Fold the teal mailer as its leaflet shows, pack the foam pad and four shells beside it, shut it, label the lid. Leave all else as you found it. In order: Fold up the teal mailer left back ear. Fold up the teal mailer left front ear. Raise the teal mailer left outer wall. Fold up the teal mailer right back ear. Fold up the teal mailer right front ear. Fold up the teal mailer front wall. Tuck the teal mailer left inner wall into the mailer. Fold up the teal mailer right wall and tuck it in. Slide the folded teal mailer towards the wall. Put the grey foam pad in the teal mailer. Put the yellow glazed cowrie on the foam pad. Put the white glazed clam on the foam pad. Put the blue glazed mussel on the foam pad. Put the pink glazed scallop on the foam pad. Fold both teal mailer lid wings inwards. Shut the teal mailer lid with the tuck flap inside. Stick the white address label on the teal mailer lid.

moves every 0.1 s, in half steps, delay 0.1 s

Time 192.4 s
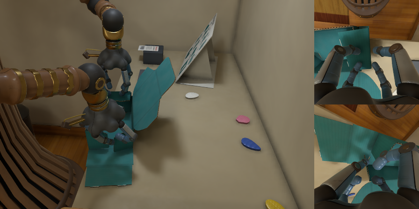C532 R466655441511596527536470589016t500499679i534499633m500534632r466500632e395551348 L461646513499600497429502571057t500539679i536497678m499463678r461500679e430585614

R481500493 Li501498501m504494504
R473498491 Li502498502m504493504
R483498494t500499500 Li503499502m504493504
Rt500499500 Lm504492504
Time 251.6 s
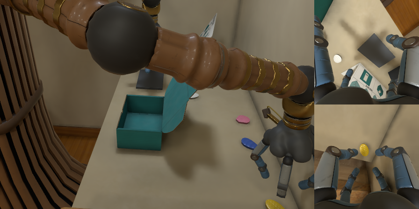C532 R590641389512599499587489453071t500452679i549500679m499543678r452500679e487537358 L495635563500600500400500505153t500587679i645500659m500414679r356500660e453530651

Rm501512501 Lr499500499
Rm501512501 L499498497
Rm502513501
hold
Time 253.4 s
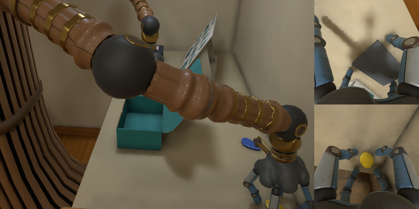C532 R589665387515599499587486452079t500452679i549500679m498550679r452500679e487552364 L495665563500600500400500505153t500587679i646500657m500414679r354500658e453550647

hold
Rm506505500 L500498500
hold
Rm507504500
hold
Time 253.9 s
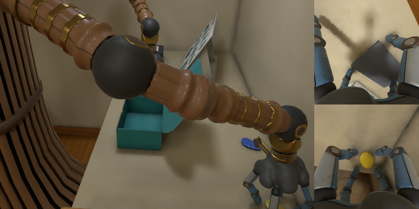C532 R589665387515599499587486452078t500452679i549500679m500550679r452500679e487552364 L495667563500600500400500505153t500587679i646500657m500414679r354500658e453551647

R503502499t500505500i493500499m502497500r505500500 Lt500494500m500505500
R496502500t500511500i488500499m500491500r511500500 L500498500t500489500m500511500
R492502502t500512500i487500499m500489500r511500500 Lt500489500m500512500
R492502502500496512500t500512500i488500500m499489500r512500500 L497498501500498500500t500492500m500512500
R493500500501496510500t500512500i489500500m499489500r512500500 L496498500m500512500
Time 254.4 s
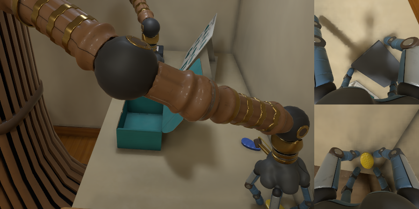C532 R589666388512599499588489454062t500461679i539500678m501542679r460500679e488553364 L495667564500600500400500505135t500577679i646500657m500422679r354500658e453551647

R496498500500498507500t500512500i489500500m500489500r512500500 L497498498500500500500t500497500m500512500
R496498500501500505500t500506500i488500500m500492500r512500500 Lt500505500m500502500
R496502500500498507500t500498499i501500500m500500499r512500500 Lt500499500i496500503m500506499r503500503
Rt500505498i496500498m500492497r502500498 Lt500494500i493500506m500510499r507500506
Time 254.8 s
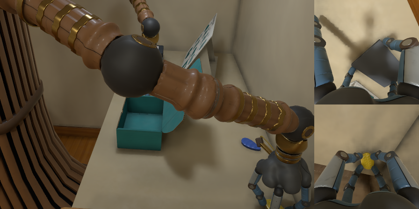C532 R588666388507600500589494454046t500471680i529500680m500536681r472500679e490553367 L495667563500600500400500505127t500576679i646500657m500430679r354500658e453551647

R494506499t500508496i490500494m499487494r507500494 Li492500506m500513498r507500506
R493506500499500502500t500512495i484500492m499481492r511500492 Lt500488499i492500506m500517498r508500506
Rt500509496i483500492m499481492r513501493 Lt500488499i492500506r508500506
R494502499 Lt500487499i492500505m500516498r508500506
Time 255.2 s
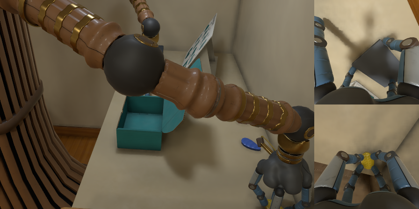C532 R588666387504600500589496455041t500475678i530500679m500536680r474499678e490553369 L495667563500600500400500505123t500576679i638500664m500434679r361500664e453551647

R491502499 Li492500505r508500505
R491500499 Li492500505r508500505
Li492500505m500515498r507500505
R494496499 Li492500505r508500505
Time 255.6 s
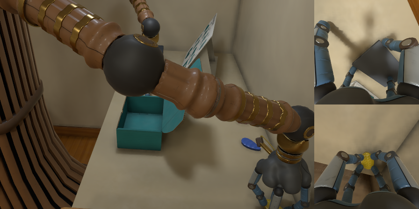C532 R587666388504600500589496455041t500475678i529500679m500536680r473498678e490553368 L495667563500600500400500505117t500573679i628500670m500436679r370500670e453551647

R493492500 Lt500488499i491500504m500517497r506500504
R491484499t500507497i486500494m500484494r511502495 L497498501t500488499i493500504r501500500
R488476500t500505498i488500495m500486495r509502496 L497494501t500488499i494500503m499516497r502500501
R483462501e495476481 L498486499
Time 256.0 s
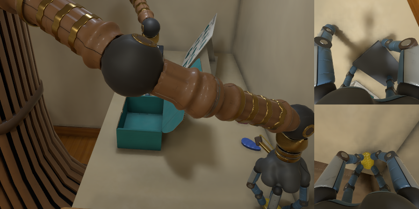C532 R586664387504600499589496455041t500475678i529500679m500535680r473498678e489552367 L495667563500600501400500505112t500570679i618500676m500439679r373500672e453551647

R478444501e492464472 L498474499r505500503
R479448499t500506497i488500494m500486494e491470476 L497454501
R488472500t500508496i486500493m500485493r511502494e499488495 L499434502
Rt500507497i488500494m500486494r510502495 L498422499t500488498m501516497
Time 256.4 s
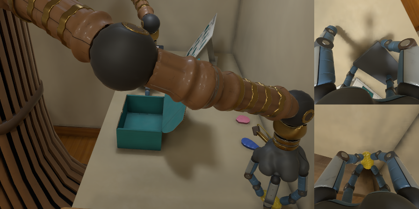C532 R583655388504600499589496455041t500474678i529500679m500534680r473498678e486545360 L495661563500600500400500505108t500568679i616500677m499441678r376500674e452547648

Rt500506497i489500495m500487494r509502496 L500414500e506442509
L498412499e508438507
L498416499e507442504
L498438499
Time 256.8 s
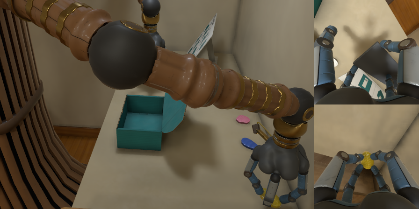C532 R582654388504600499589496455041t500474678i529500679m500534680r473498678e486545360 L495642563500600500400500505104t500566678i616500677m500443678r377500675e452535651

L498472499
Lt500488499m499515497
hold
hold
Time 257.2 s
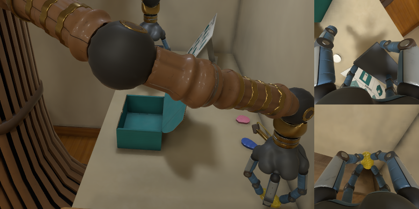C532 R582654388504600499589496455041t500474678i529500679m500534680r473498678e486545360 L495635563500600500400500505101t500565678i616500677m500444678r377500675e452529652

hold
Lm500515496
R497496498
hold
R497498498
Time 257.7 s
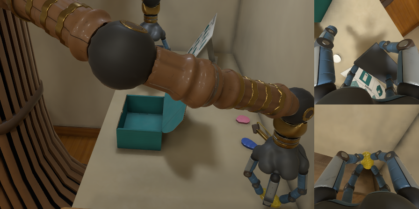C532 R582654388504600499589496455041t500474678i529500679m500534680r473498678e486545359 L495635563500600500400500505097t500563679i616500677m499446678r377500675e452529652

hold
Lt500489498m501514497
L498494496
L496480484
L496464465497500501500
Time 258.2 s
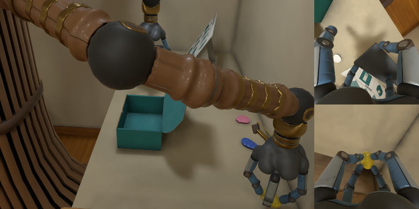C532 R582654387504600499589496455041t500474678i529500679m500534680r473498678e486545359 L495634563500600500400500505095t500562679i616500677m500447678r377500675e452529652

L494458429496500500500
L489460398493500500500e578514456
L484466383493502500500e592520444
L481470381495502501500e596528434
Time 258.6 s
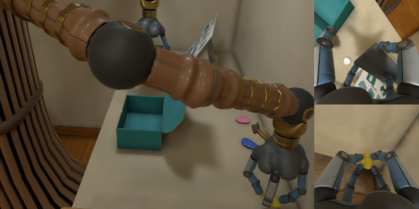C532 R582654387504600499589496455041t500474678i529500679m500534680r473498678e486545359 L493625545500600496400500505093t500561678i615500677m500448678r377500675e462530647

L478472382493502500500e592532425
L480472383493500500500e590528421
L479472384493500500500t500489498m499514497e587528410
R497496501 L480470383493502500500e583524405
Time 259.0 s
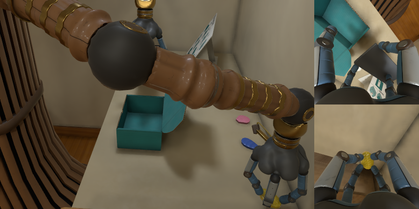C532 R582654387504600500589496455041t500474678i529500679m500534680r473498678e486545359 L489619519499600492400499505092t500560678i615500677m500448678r377500675e483535630

L484472383491502499500e575520398
L487474382491500499500e569518397
L490476382493500500500e564516394
L494480382493502500500e554516390
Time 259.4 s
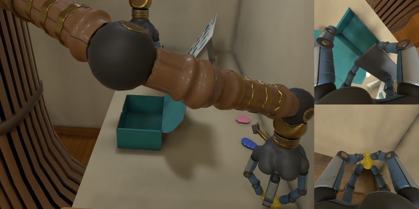C532 R582654387504600500589496455041t500474678i529500679m500534680r473498678e486545359 L486613493499599487400500505091t500559678i615500677m500449678r377500675e501540608

L501490382491502499500e544518393
L508502386488500500500e530522404
L513528405488500500500e514538434
L515556432484502500500e495554469
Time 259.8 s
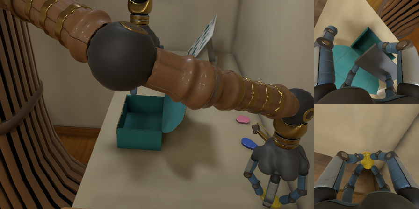C532 R582654387504600500589497455041t500474678i529500679m500534680r473498678e486544359 L488612466498598482400499506090t500559678i616500677m500449678r377500675e512543583

L510580471477502500500e471574529
L504590505472500500500e449586572
L499584521477498500500e446576575
L499572521484500500500e455556555
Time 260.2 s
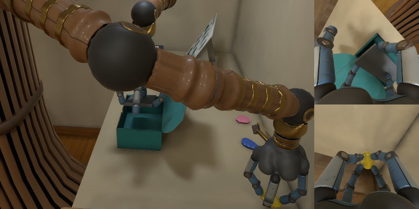C532 R582654387504600500589496455041t500474678i529500679m500534680r473498678e486544359 L489630460497595468400499507090t500559678i615500677m499449678r378500675e507557584

L501564517e468540534
L501556514e478530522
L499542513e485520514
L500530512e489512510
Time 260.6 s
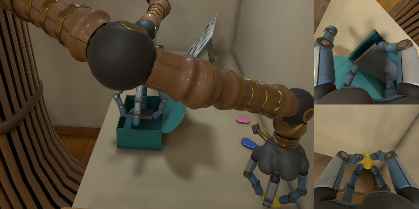C532 R582654387504600500589496455041t500474678i529500679m500534680r473498678e486545359 L489643463497593463400499507090t500559678i615500677m499450678r378500675e500567592

L499514506e495506504
Le499502502
L496500502
hold
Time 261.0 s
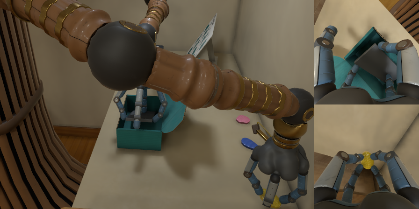C532 R582654387504600500589496455041t500474678i529500679m500534680r473498678e486544359 L490646464497593463400500507090t500559678i615500677m499450678r378500675e498569593

hold
L499498502
L498498503
L500498504
L498498503
hold
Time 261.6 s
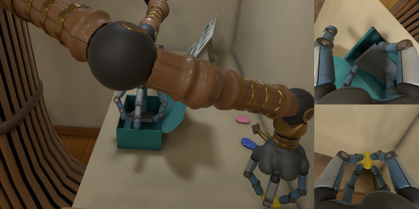C532 R582654387504600500589496455041t500474678i529500679m500534680r473498678e486544359 L490646464497593463400500507090t500559678i615500677m499450678r378500675e498569593

hold
hold
R484474507501502498500 Lt500495499m501506499
R466450510501504498500 Lt500501500m500501500
R439430517499506497500t500507497i488500494e467452450 Lm500499500
